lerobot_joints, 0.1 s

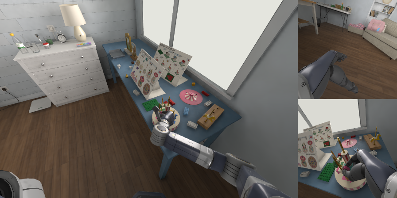R joints 24 39 -89 92 -22 -84 149, 558 -48 903, 70 36 -61, 46 -89 1, 1, tips 16 36 124, 16 58 125, 6 45 63, -10 43 56, -22 41 51. L joints -42 -38 2 68 -28 -84 -134, 46 439 629, 37 67 -65, 87 -49 0, 96, tips 15 12 123, 21 -106 124, 4 -106 125, -13 -107 122, -28 -104 102. Torso joints 606. Base. Head 3 45. Camera 113 5 1470, 71 4 -71, 5 -100 0
{"right_j1.pos": 24.4, "right_j2.pos": 38.7, "right_j3.pos": -89.2, "right_j4.pos": 92.0, "right_j5.pos": -21.8, "right_j6.pos": -84.5, "right_j7.pos": 149.3, "right_grip.pos": 1, "right_thumb_x.pos": 16.1, "right_thumb_y.pos": 35.6, "right_thumb_z.pos": 124.0, "right_index_x.pos": 15.8, "right_index_y.pos": 57.7, "right_index_z.pos": 125.3, "right_middle_x.pos": 6.3, "right_middle_y.pos": 44.7, "right_middle_z.pos": 62.9, "right_ring_x.pos": -10.1, "right_ring_y.pos": 43.3, "right_ring_z.pos": 55.5, "right_little_x.pos": -22.0, "right_little_y.pos": 41.5, "right_little_z.pos": 50.6, "left_j1.pos": -42.1, "left_j2.pos": -37.6, "left_j3.pos": 1.6, "left_j4.pos": 67.6, "left_j5.pos": -28.1, "left_j6.pos": -84.4, "left_j7.pos": -133.8, "left_grip.pos": 100, "left_thumb_x.pos": 15.0, "left_thumb_y.pos": 12.0, "left_thumb_z.pos": 123.1, "left_index_x.pos": 21.1, "left_index_y.pos": -105.7, "left_index_z.pos": 124.2, "left_middle_x.pos": 4.0, "left_middle_y.pos": -106.2, "left_middle_z.pos": 125.3, "left_ring_x.pos": -12.6, "left_ring_y.pos": -106.9, "left_ring_z.pos": 121.5, "left_little_x.pos": -28.2, "left_little_y.pos": -104.4, "left_little_z.pos": 102.2, "t1.pos": 606.1, "forward.pos": 0.0, "left.pos": 0.0, "turn_left.pos": 0.0, "pan.pos": 3.1, "tilt.pos": 45.0}

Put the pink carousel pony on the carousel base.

{"right_j1.pos": 24.7, "right_j2.pos": 38.4, "right_j3.pos": -89.5, "right_j4.pos": 91.7, "right_j5.pos": -22.0, "right_j6.pos": -84.1, "right_j7.pos": 149.5, "right_grip.pos": 0, "right_thumb_x.pos": 16.4, "right_thumb_y.pos": 46.2, "right_thumb_z.pos": 120.8, "right_index_x.pos": 17.6, "right_index_y.pos": 46.0, "right_index_z.pos": 121.3, "right_middle_x.pos": 6.2, "right_middle_y.pos": 44.3, "right_middle_z.pos": 63.2, "right_ring_x.pos": -10.4, "right_ring_y.pos": 42.8, "right_ring_z.pos": 55.8, "right_little_x.pos": -21.5, "right_little_y.pos": 41.5, "right_little_z.pos": 51.0, "left_j1.pos": -42.1, "left_j2.pos": -37.6, "left_j3.pos": 1.6, "left_j4.pos": 67.6, "left_j5.pos": -28.1, "left_j6.pos": -84.4, "left_j7.pos": -133.8, "left_grip.pos": 100, "left_thumb_x.pos": 15.0, "left_thumb_y.pos": 12.0, "left_thumb_z.pos": 123.1, "left_index_x.pos": 21.1, "left_index_y.pos": -105.6, "left_index_z.pos": 124.2, "left_middle_x.pos": 4.0, "left_middle_y.pos": -106.2, "left_middle_z.pos": 125.3, "left_ring_x.pos": -12.6, "left_ring_y.pos": -106.9, "left_ring_z.pos": 121.5, "left_little_x.pos": -28.2, "left_little_y.pos": -104.3, "left_little_z.pos": 102.2, "t1.pos": 606.1, "forward.pos": 0.0, "left.pos": 0.0, "turn_left.pos": 0.0, "pan.pos": 3.1, "tilt.pos": 45.0}
